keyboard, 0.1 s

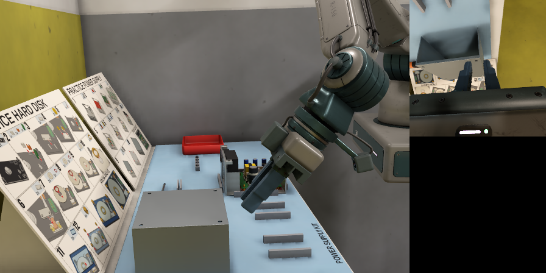R 60 237 567, -63 77 3, -5 0 -100, 19. Base. Camera 369, -1 24 97, 100 3 0

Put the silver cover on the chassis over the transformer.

> f3 s1 q1
